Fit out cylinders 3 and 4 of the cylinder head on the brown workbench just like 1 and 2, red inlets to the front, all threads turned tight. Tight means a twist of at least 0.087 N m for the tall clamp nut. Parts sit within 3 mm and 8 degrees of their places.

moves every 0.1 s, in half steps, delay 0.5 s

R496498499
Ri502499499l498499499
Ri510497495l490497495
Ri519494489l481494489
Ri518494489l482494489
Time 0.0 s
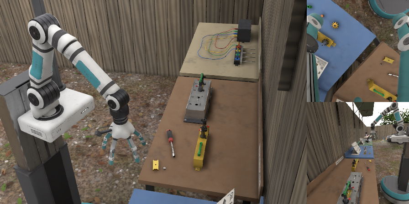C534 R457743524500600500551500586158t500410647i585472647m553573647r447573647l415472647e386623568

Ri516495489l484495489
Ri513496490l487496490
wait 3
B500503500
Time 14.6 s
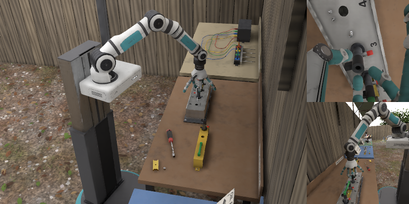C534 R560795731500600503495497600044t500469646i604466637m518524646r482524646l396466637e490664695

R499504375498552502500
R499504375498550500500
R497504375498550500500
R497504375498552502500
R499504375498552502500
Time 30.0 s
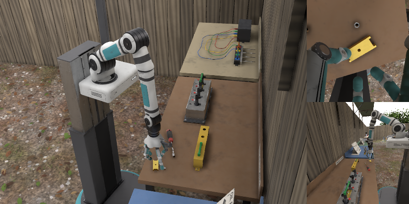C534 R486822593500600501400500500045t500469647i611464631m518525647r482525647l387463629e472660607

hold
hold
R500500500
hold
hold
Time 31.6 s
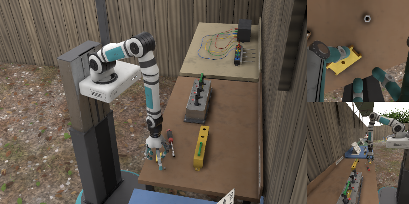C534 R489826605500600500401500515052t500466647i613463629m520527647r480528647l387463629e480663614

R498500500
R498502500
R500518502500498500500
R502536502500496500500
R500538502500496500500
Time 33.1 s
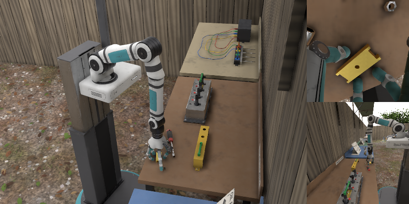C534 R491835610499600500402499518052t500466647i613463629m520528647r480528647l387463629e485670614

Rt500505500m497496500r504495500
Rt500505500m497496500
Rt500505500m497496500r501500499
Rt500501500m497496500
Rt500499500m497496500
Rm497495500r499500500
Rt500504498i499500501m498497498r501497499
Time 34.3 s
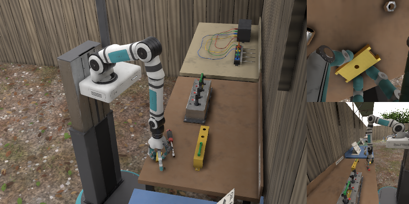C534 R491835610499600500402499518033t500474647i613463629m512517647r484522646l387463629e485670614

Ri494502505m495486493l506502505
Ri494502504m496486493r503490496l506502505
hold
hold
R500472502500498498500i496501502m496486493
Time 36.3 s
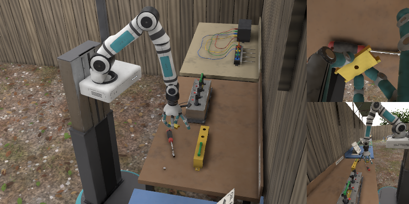C534 R515807650499600499441499419027t500477646i592470645m511517646r489518645l400468640e485647652

R556462597502424500500
R556462595502424500500
R556462595502422498500r500490496
R556464595502422498500
R554464597502424500500
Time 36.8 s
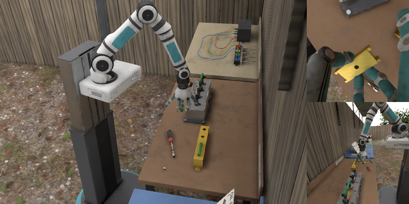C534 R533796680499600499518499402027t500477646i592470645m512517646r489519645l400468640e483645672

R552466594502426500500
R546488583500434498500t501517491r499490497
R538514565500446498500
R519534537502468500500
R504540511
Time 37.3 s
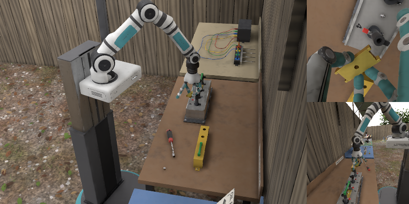C534 R548788704500600499575500434027t500477646i592470645m512517646r489519645l400468640e483648682

R496526497
R496506497500502498500
hold
Rt501517491m500485494r498490497
hold
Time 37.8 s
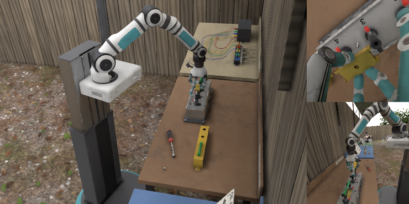C534 R558792721499600500597501476027t500477646i592470645m512517646r489519645l400468640e489659691

R498496498t501517491
Rt501517491
R496494497t501518491r497490497
Rt501518491
Rt501518491
Rt501518490
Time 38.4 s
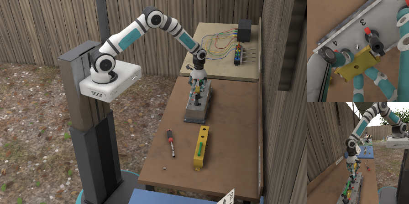C534 R558793721500600500597500475027t500477646i592470645m512517646r488519645l400468640e489660692

hold
R498500500498504502500
R500508502497510504500
R500520502497510504500
R500532500
R498540500t501518490m501485494r497491497
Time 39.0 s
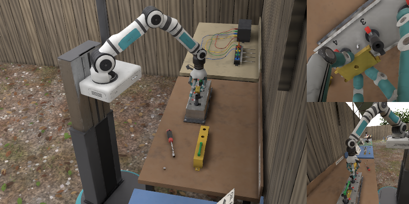C534 R558792721500600500597500475027t500477647i592470645m512516646r488518645l400468640e489659691

R496546499t501518490
R496544499t501518490m498487493r499490496
R496532499t502510495m491499497r510485492
R496522497t501505498r514484491
R495522497t501503499m491503499r517481488
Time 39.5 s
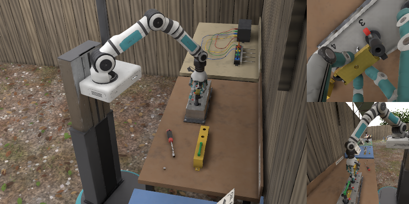C534 R558798721497600498595502470028t500477647i592470645m512517647r487518645l400468640e492664693

R493528496
R491534496t500506497m495502501r515487492
R487534493
hold
Rt500508496m498502503r512488493
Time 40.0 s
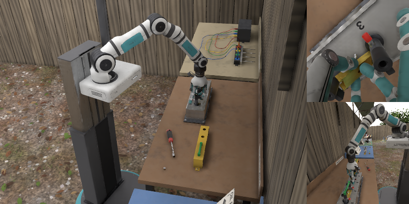C534 R559807722498600498595501470019t500487642i592470645m510504640r479522648l400468640e495671694

hold
Ri501500499r511488493
R486522491t500506497m497501502r510489494l499500499
R486518491
R487514491
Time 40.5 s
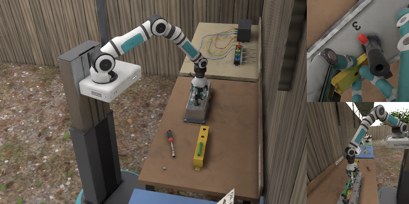C534 R560809722500600499595500470020t500484643i592470645m508508639r483521647l400468640e495673695

R489510494
R491506494t500507496m497500501r510488493
R493502494t500508496i499501500m496499501r510487493
R495502495t500509495i498501501m496498500r511486492
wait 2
Ri499500501m502503500l497499498
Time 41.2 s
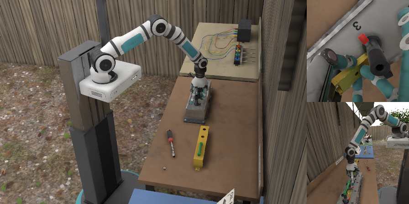C534 R560808722499600498595501470020t500484643i592470644m509508640r483522647l403469642e495672694

hold
R493502496m502504500
Rm501504500r509486493
Rm500505500r508485493
Rm500505500
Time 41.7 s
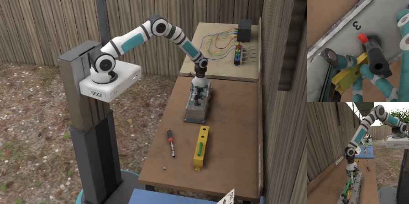C534 R560808722498600498595501470020t500484644i591471644m509507641r484521647l403469642e495673694

Rm501504500r507484492
Rm503503500r507483492
hold
hold
hold
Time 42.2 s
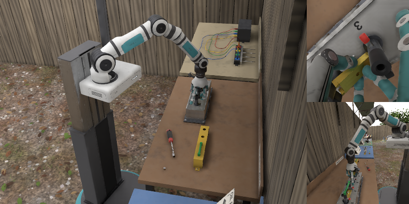C534 R560809722498600498595502470022t500485643i590471645m511511640r485523647l402469642e495673694

R498498502
R497496504
R497492505
R499488506
R500482502
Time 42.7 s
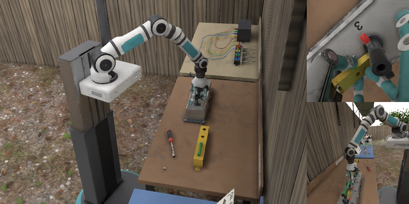C534 R560809722498600498595502470025t500486643i590471645m513515640r485523647l402469642e495673694

R498476500
R498474500
R498476500
R496476497
R497476495
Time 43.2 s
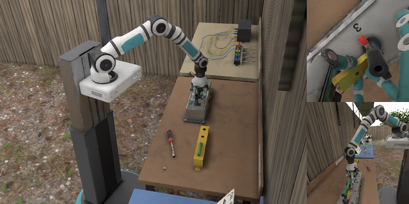C534 R560807723498600498595502470026t500485643i590471645m513515640r484523647l402469642e495672695

R495474493
R495470493
R496460497
R498452500
R498450500
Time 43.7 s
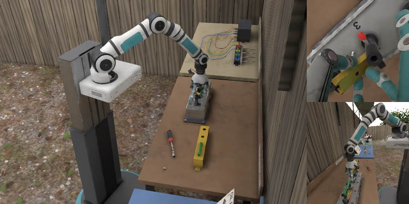C534 R560801723498600498595502470026t500485643i590471645m513515640r484523647l402469642e493668694

R496454499
R496472499
hold
hold
hold
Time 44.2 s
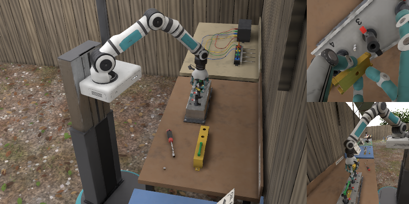C534 R560792722498600498595502470026t500485643i590471645m513515640r485523647l402469642e490661692

hold
hold
R496496499
hold
R496496501
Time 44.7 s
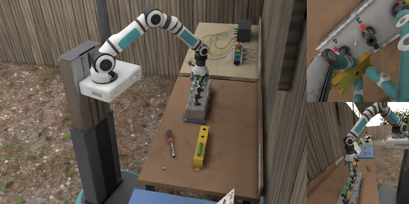C534 R560787722498600498595502470026t500485643i590471645m513515640r485523647l402469642e489659692

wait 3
R468496497500492500500
R437496499500482500500
R418494502500476498500
R410494502500472500500
R406496501500470500500
R406498501500472500500
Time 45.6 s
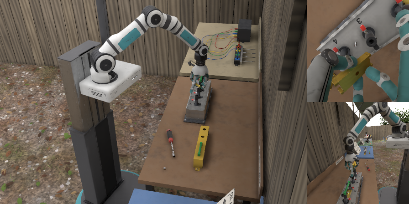C534 R559787722498600498596502471026t500485643i590471645m513516640r485523647l402469642e488658692

R408504500500472502500
R412514500500472502500
R433540500500480500500
R457566499500488500500
R480578500
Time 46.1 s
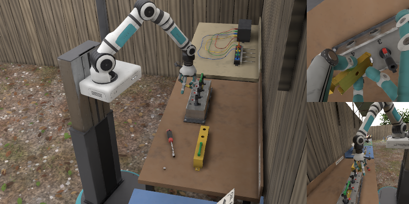C534 R539787723499600498600501492026t500485643i590471645m513516640r485523647l402469642e479648693

R494578499
R498574498500500500500
R498574498
R498574500
R498572500
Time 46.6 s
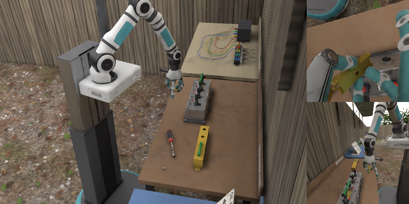C534 R518799723499600497599501514026t500485643i590471645m513515640r485523647l402469642e477649698

R498558498
R498544498
R498528498
R496516499
R496506497
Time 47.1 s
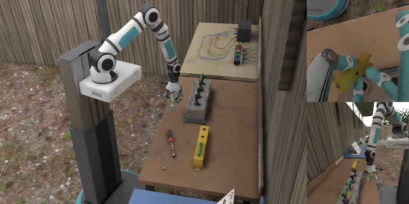C534 R518818723498600497599502514026t500485643i590471645m513515640r485523647l402469642e485662703

R495504493
R497502493
hold
hold
hold
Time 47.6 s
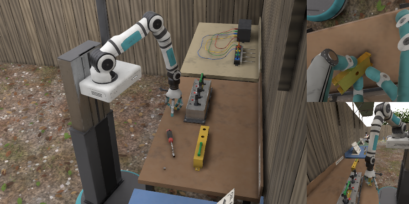C534 R518830723499600497599502514026t500485643i590471645m513515640r485523647l402469642e489672706

hold
hold
hold
hold
Rm504508504
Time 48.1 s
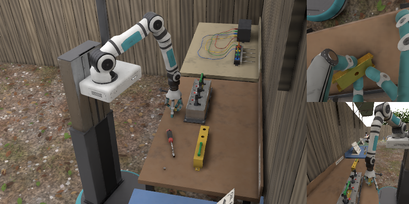C534 R518831722499600497599502514026t500485643i590471645m513515640r485523647l402469642e489672705

hold
Rm504508504
Rm505508503
Rm505508503
Rm505508502
Rm505507502
hold
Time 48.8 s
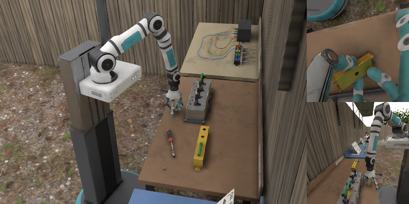C534 R518831723499600497599502514029t500485643i590471645m516520643r485523647l402469642e489672705

hold
Rm504505500
Rm504506500
Rm504506500
Rm504506500
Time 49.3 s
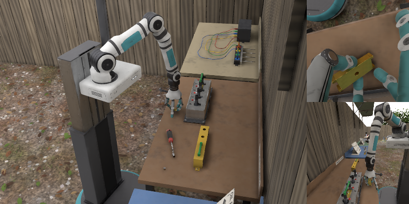C534 R518831723499600497599502514038t500485643i590471645m523532647r485522647l402469642e489672705

Rm505506500
Rm505506500
Rm504506500
hold
hold
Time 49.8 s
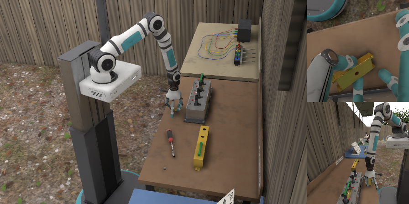C534 R518831723499600497599502514043t500485643i590471645m527538647r485522647l402469642e489672705

hold
R497502495
R496506491
R496510489
R498510491
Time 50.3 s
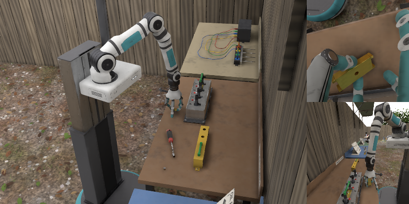C534 R518831723499600497599502514050t500485643i590471645m533546647r485522647l402469642e489672705

R498510491
R495508493
R497504495
hold
Rm502502499r506487494
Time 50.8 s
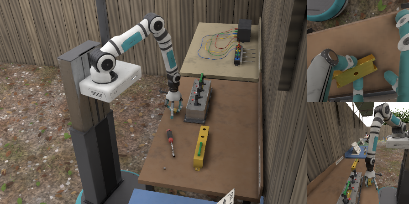C534 R518833721499600497599502514050t500485643i590471645m533546647r485522647l402469642e490674705

Rm503504499
R498500498t500507496m502503499r505490495
R498498500t500502499m500500501r502496499l499500500
R498496500t500499500m499499501r499500500
hold
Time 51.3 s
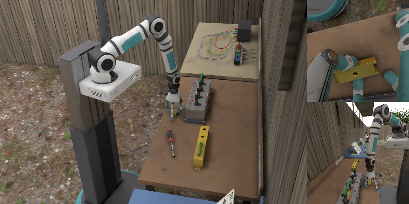C534 R518835720499600497599501514050t500485643i590471645m534547647r485522647l402469642e491675705

R498496498t500499500r500500499
R498494498t500499500m500501500r500501499l501500501
Rt500497500m502503500r499502499l500500501
R496496499t500491501i508498496m503504500r496505500l495498497
R498492500500502500500t500486502i513496492m502502500r494507500l492497494
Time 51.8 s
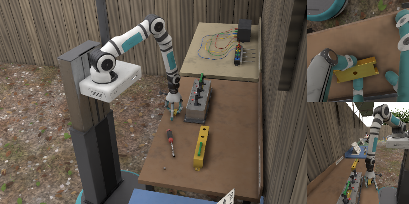C534 R518835720499600497599501514054t500483644i590471645m535548647r483524648l402469641e491675705

R503468495500512498500t500484502i516495489l491497493
R509448487502524498500t500488502i514495490m499499500
R511460484504534499500t500493501i511496491m498498500l495498496
R511486486504536499500i507498494m498497500
R506498491502522498500t500498500i504499496
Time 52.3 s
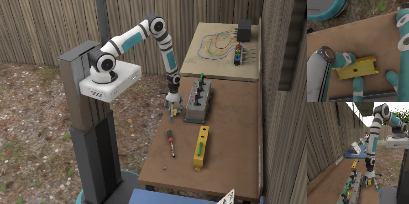C534 R518833720499600497599502513064t500475645i596469642m537550647r481528647l399467639e491674704

Rm498497499l495498496
hold
R498498500m498497500
Rm498498500
Ri501500500m498497500l498499498
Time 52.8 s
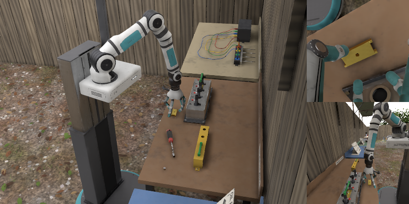C534 R521826717500600500599500488074t500463646i611464631m535548647r478531647l391465633e490668700

hold
Rm498497500l498500498
Rl499500499
Rm498497500
Rm498497500l498499498
Rm498497500
Rm498497500
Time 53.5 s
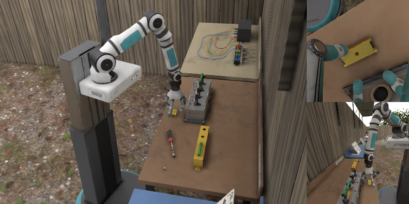C534 R521826717500600500599500488070t500462646i613464629m531543646r478531647l388464630e490668700

Rm498497500l499500499
R498500500500502500500m499500500r501498499
R494514501500510500500t500504500m498498500r503495499
R489532504500520500500m496495500
R491536504500518500500t500504500m495492500r503496500
R495530503t500504500m493491500r502497500
R496518499m493491500
Rt500503499m500499499l499500499
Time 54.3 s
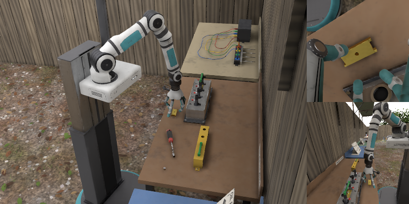C534 R521827717500600500599500487066t500462646i613464629m528538646r478531647l388463630e490668700

Rt500500501m500499500
Rt500501500m499498500
Rt500501501r501499501l498499498
Rt500505500m497497500r503497500
Rt500505500m497496500r503496500
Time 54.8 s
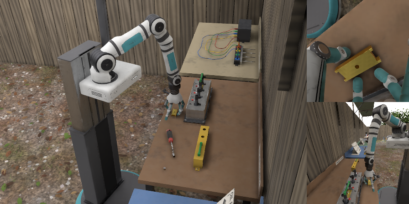C534 R519835718500600500597500477049t500468646i613464629m520529647r481525646l389464631e492675702

Rt500505500r503495500
Rt500505500m498496500r503496500
Rt500505500m497496500r503496500
Rt500505500m497496500r503496500
Rt500500499m497496500r500499499
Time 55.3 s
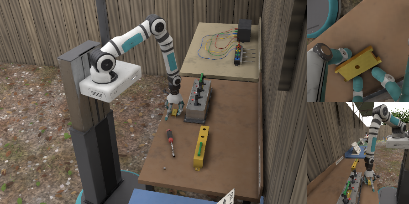C534 R519835718500600500597500477044t500471647i613464629m519526646r483524647l389464631e492675702

Rt500500499m497496500r500500499
Rm497496500
Rt500503499m499499499r501498499
Rt500510496i498500502m497495497r505493497l501500501
Rt500516492i495501505m494491494r508489494l504501503
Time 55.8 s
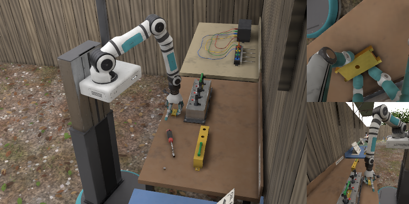C534 R519835718500600500597500477033t500477647i613464629m515521646r486520647l388464630e492675702

Rt500517491i494502505m493489493r508487493l507502506
Ri493502506l507502506
Rt500515492i494502505m494489494l506502505
Ri494502505m495489495l506502505
Ri494502505r505487494
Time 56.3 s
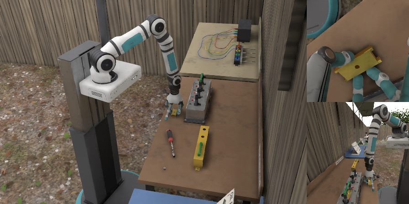C534 R519835718500600500597500477029t500478646i612464630m513519646r488519646l389464631e492675702

hold
hold
R498478500m496489494
R500452500
R508422500
